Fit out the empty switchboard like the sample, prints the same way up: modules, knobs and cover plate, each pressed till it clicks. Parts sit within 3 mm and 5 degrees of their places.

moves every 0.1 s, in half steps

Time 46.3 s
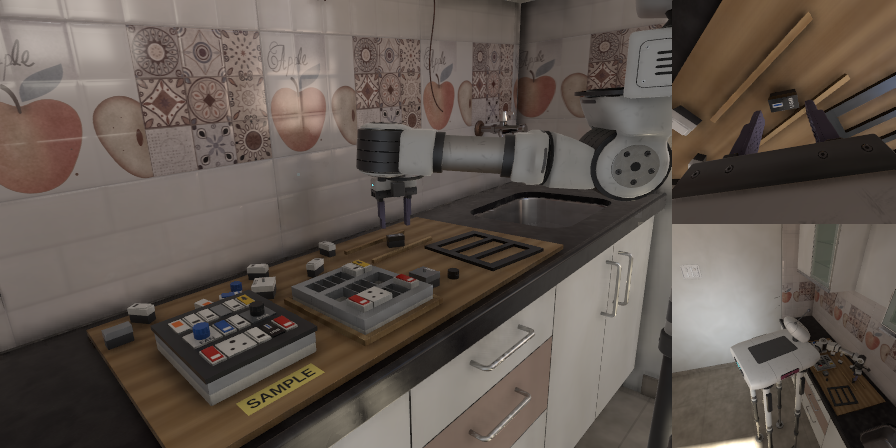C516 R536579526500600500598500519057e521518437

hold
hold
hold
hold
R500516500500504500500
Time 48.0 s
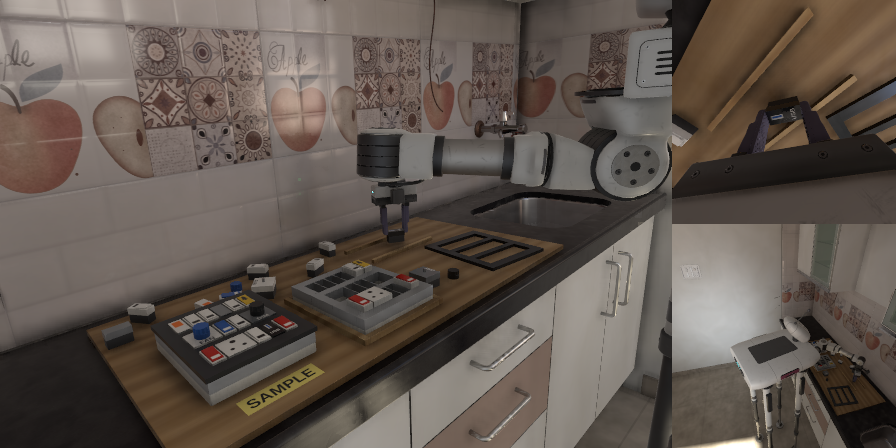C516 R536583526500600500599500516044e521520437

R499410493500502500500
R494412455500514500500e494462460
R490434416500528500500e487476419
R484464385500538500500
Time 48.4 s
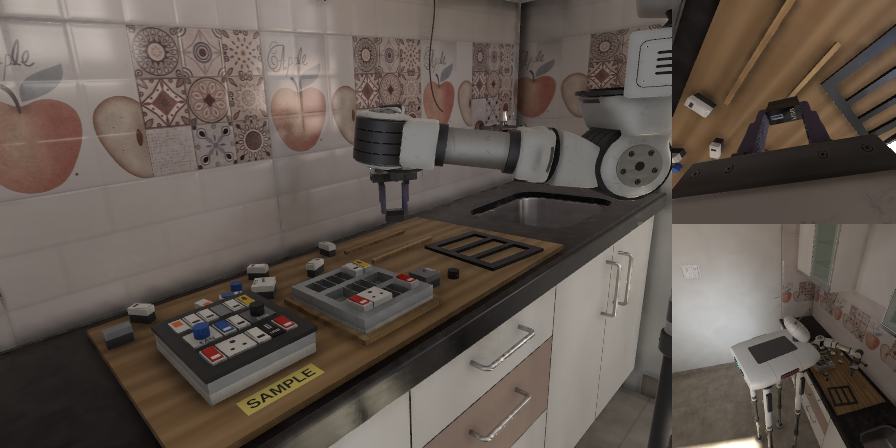C516 R535566515500600501600500503044e520513429

R483486373498542499500
R483498369498542499500
R485502370499542497500
R485502370499542497500
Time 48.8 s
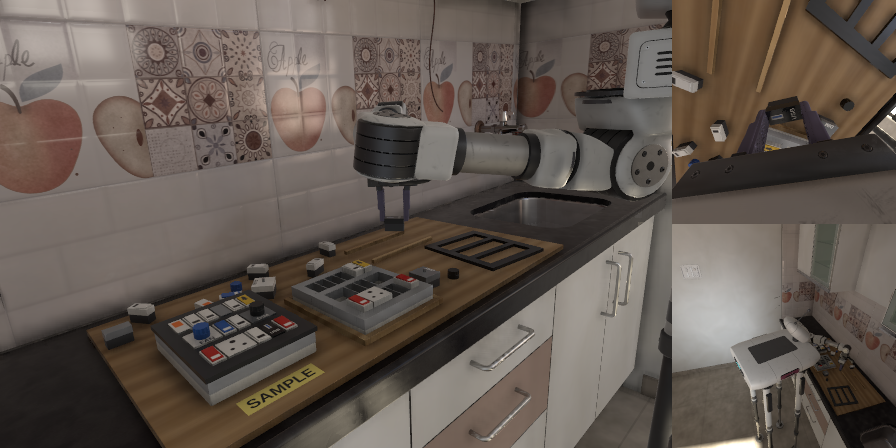C516 R531565489500600501596500473044e519513403

R485502370498544499500
R485500370498544499500e535522371
R484500367500544500500e547532368
R483502369501542498500e558532373
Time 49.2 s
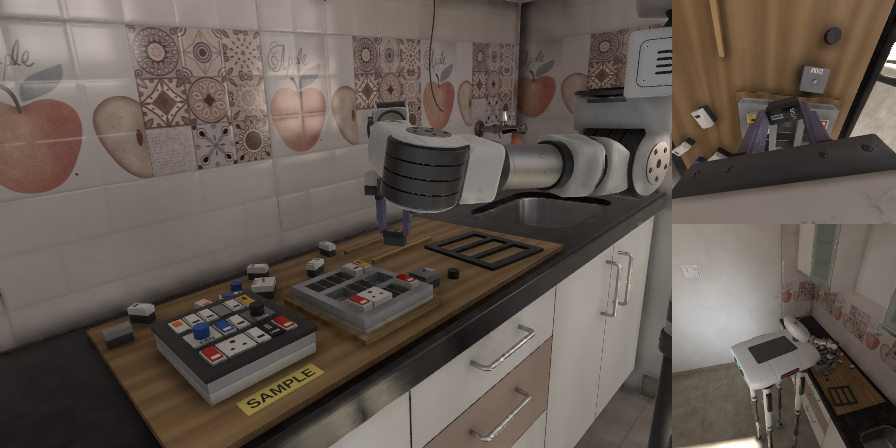C516 R528565462499600501584501445044e526518376

R484506372499542497500
R485516383498538499500
R489530400500534500500e574500406
R492540435500522500500e553490441
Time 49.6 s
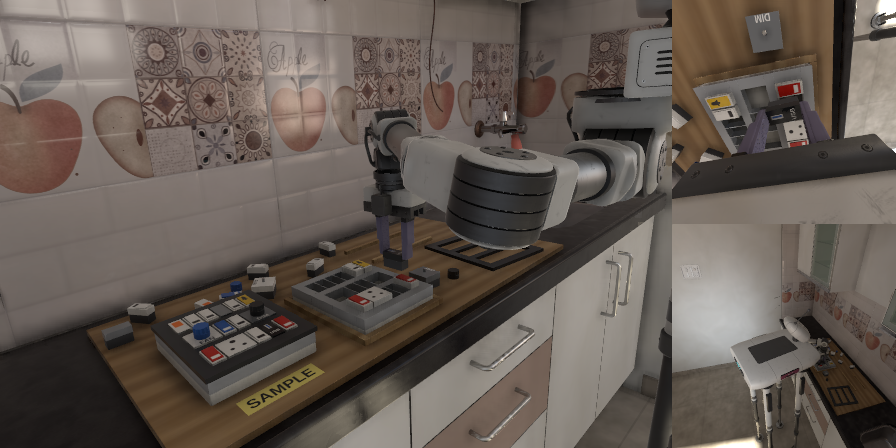C516 R526568442500600501569500427044e540522353

R496538470
R499524493498502499500
hold
R500500500
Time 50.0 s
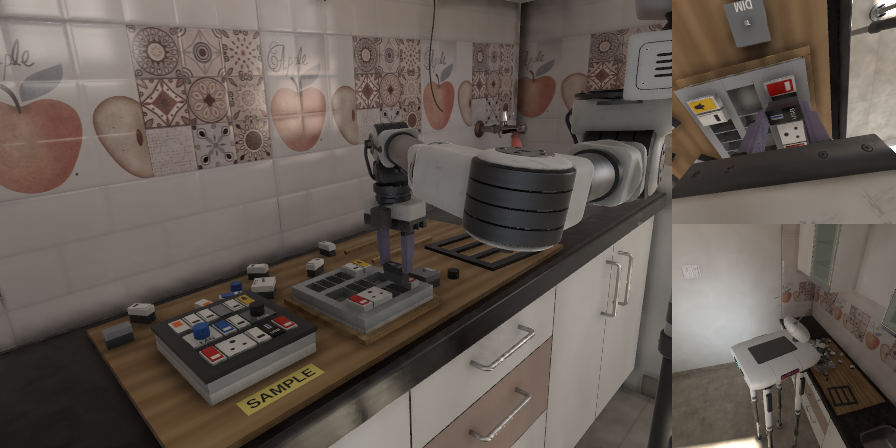C516 R525574438500600500565500424044e544522350

hold
hold
hold
R502510501
R502520501
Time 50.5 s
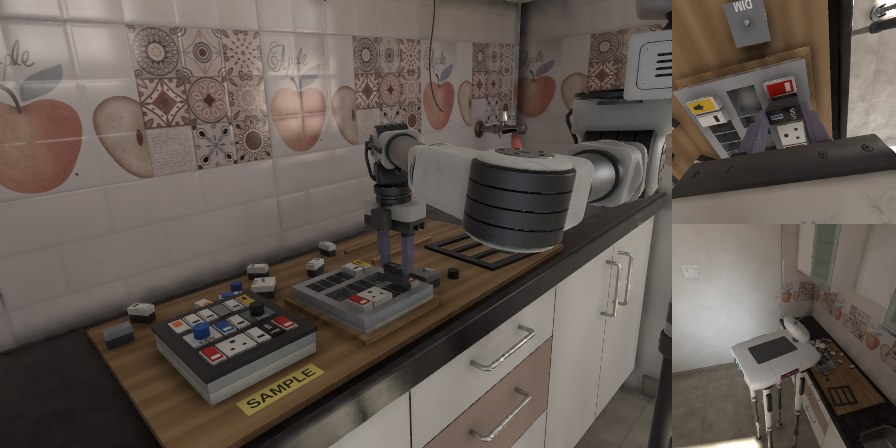C516 R525575438500600500566500424044e543522350

R502526501
R500526500
R500524500
R500524500
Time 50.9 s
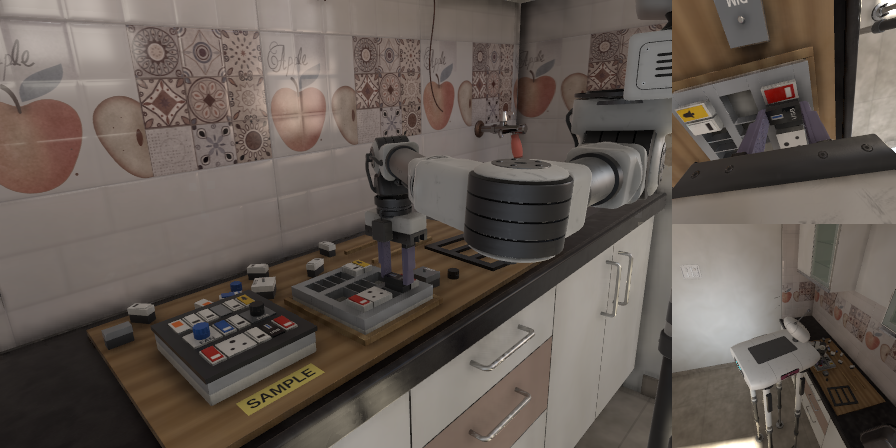C516 R525579438500600500566500424044e543525350

R500524500
R500528500
R502526501
R502532501
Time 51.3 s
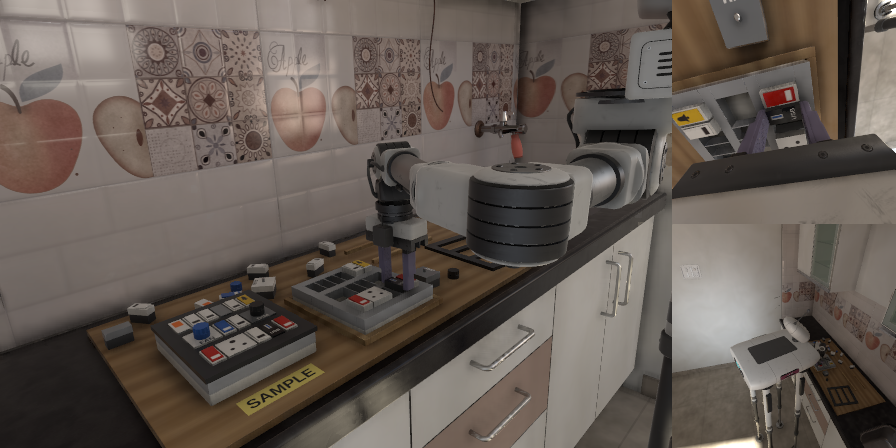C516 R525583438499600500566500425044e543526350

R500530500
hold
hold
R500512500
R500502500501500498510
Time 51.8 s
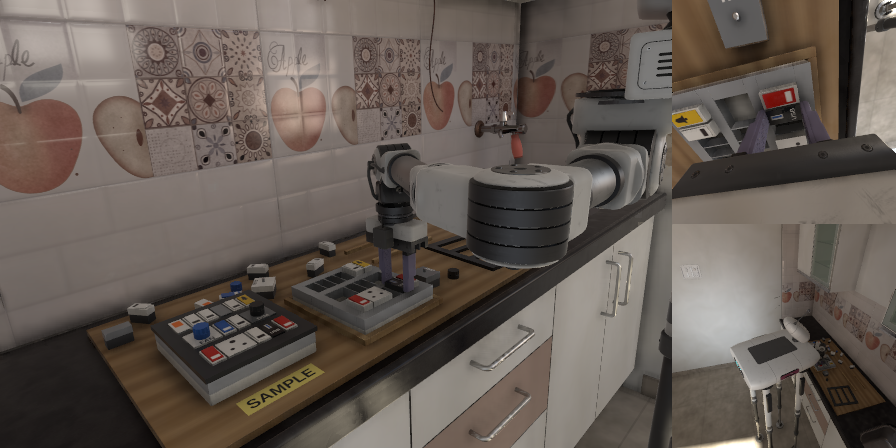C516 R525583438500600500566500424044e544526350

R500500500501500498508
hold
hold
R500496500
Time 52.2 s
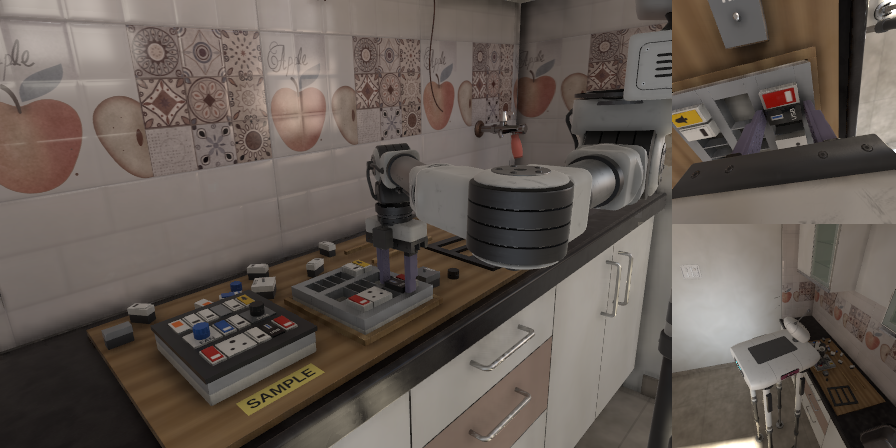C516 R525583438500600500566500424053e544527349

R500480500
R501460503500498500505
R508438510499478502500
R516430523499456502500
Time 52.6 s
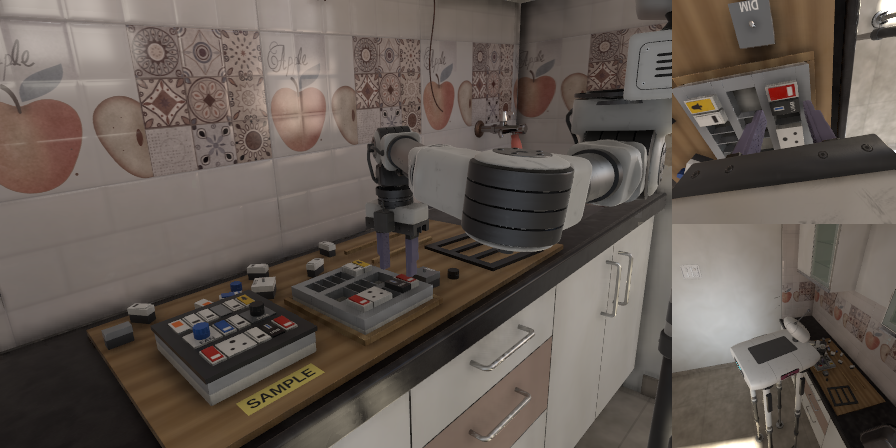C516 R527573439499600500573500431052e543522350

R525448536500430500500
R533478544501412498500e473470536
R537496548500404500500e470474537
R537500548500402500500
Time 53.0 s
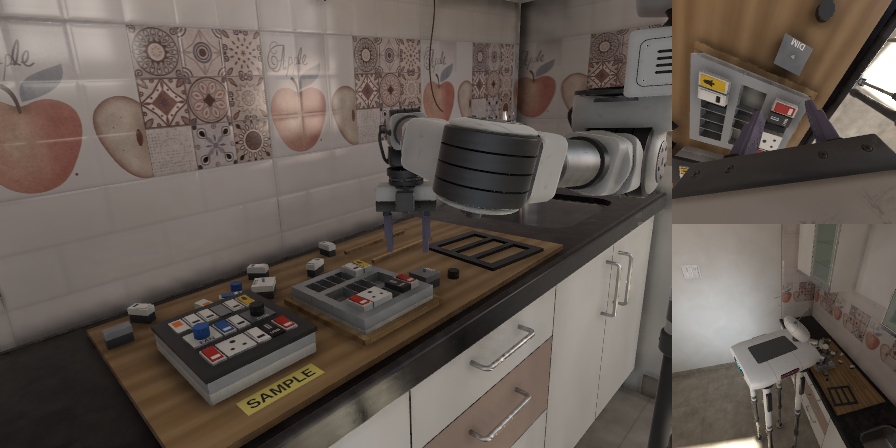C516 R533569448500600500599501485057e538515357

R537500548500402500500
R536504547500404500500
R535520544500410500500
R531538538500420500500
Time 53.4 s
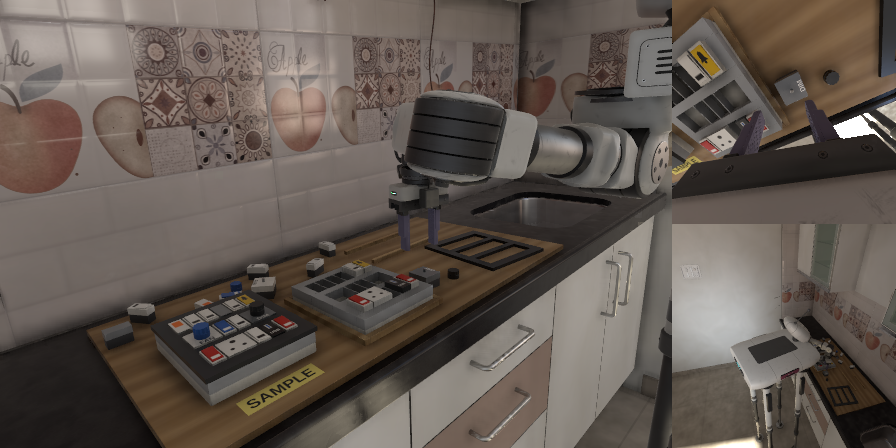C516 R541571457500600500588500548057e532508367

R520548524500448500500
R508546510500478500500
R502528501
hold
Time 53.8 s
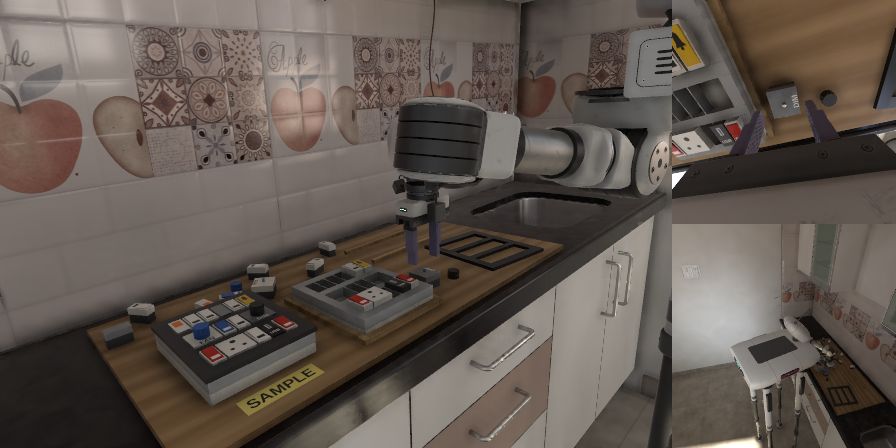C516 R542579460500600499579500562057e530509371

hold
R500500500
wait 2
R500500500500498500500
R500502500
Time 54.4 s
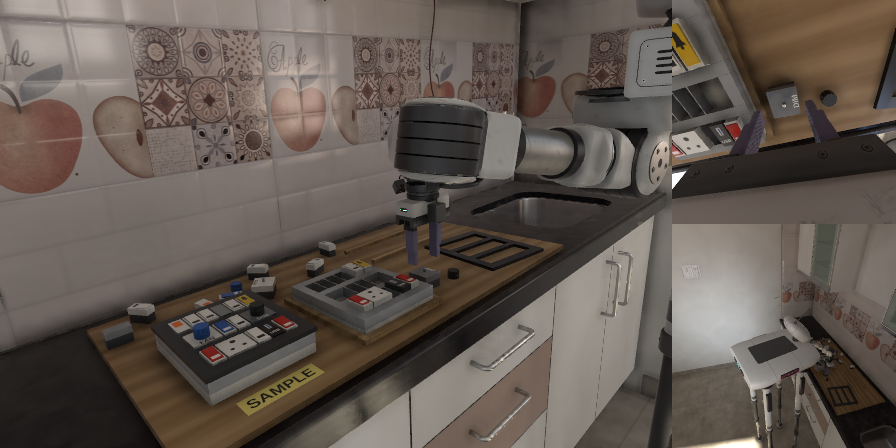C516 R542579460500600500578500562057e530510371

hold
hold
hold
R500518500
R500534500500502500500
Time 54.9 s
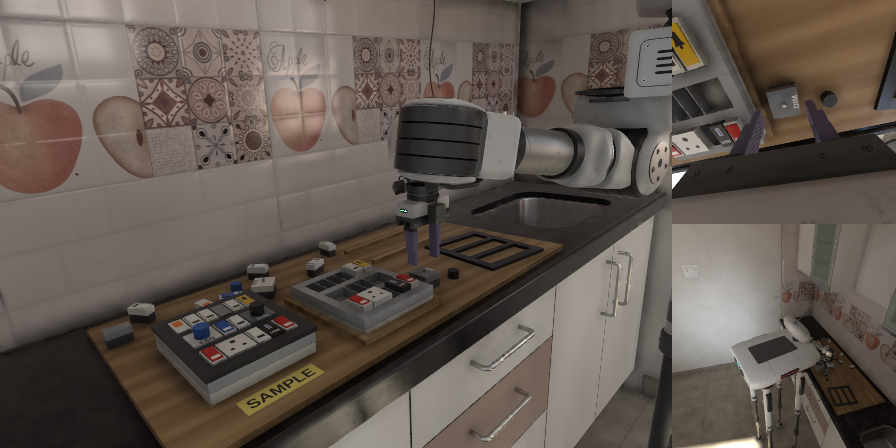C516 R542580460500600500578500562057e529510371

R500542500
R499538502500500500473
R500524500
hold
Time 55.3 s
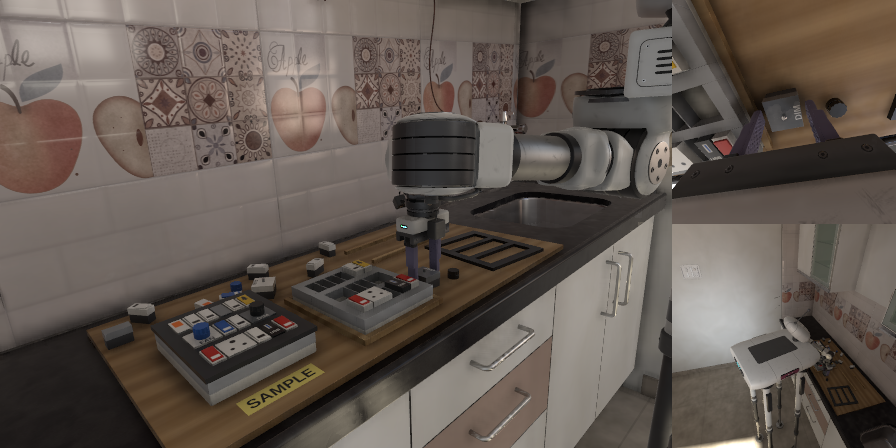C516 R542587460500600500578500562057e528514372

R500500500
hold
hold
R500496500
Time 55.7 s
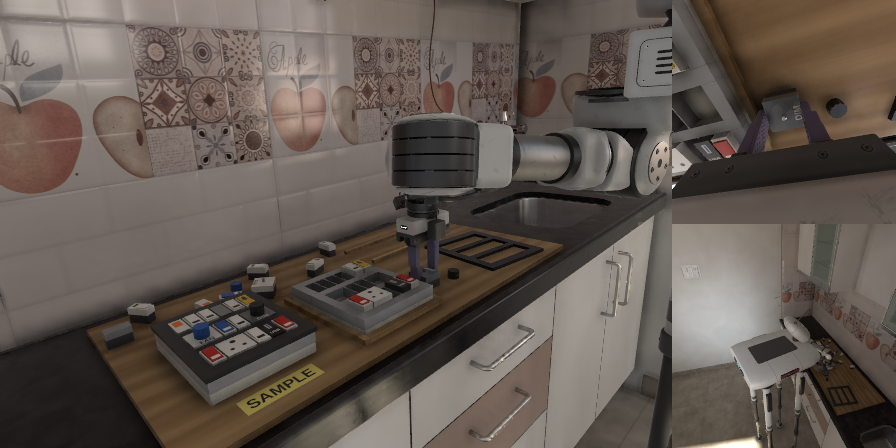C516 R542587460500600500578500562044e528514372

R500482500
R500464500
R498434499
R496410498500506500500
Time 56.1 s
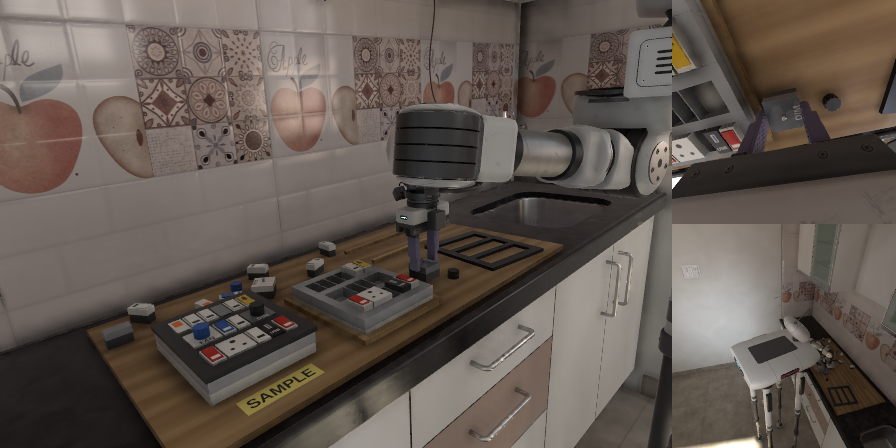C516 R542580460500600500578500562044e529510371

R483410494500532500500e515476483
R466430489501560498500
R454462485501580498500
R450484484500586500500
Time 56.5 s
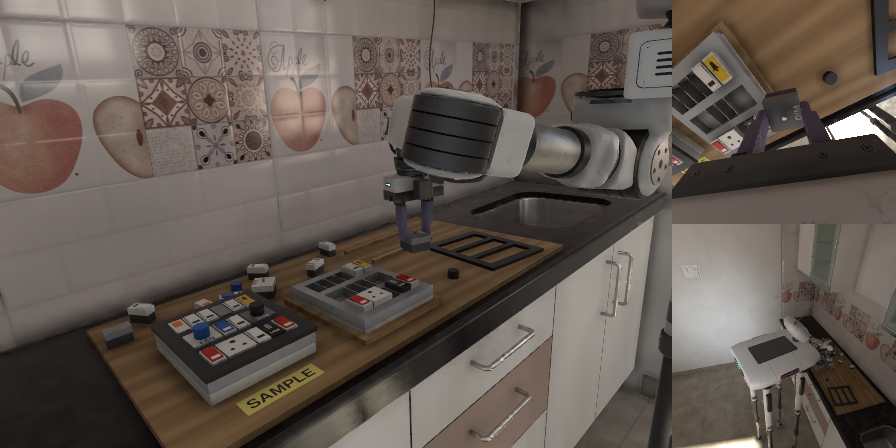C516 R536566458500600500595500531044e532508368

R450498484500590500500
R448500483500590500500
R448502483500592500500
R448504483500590500500
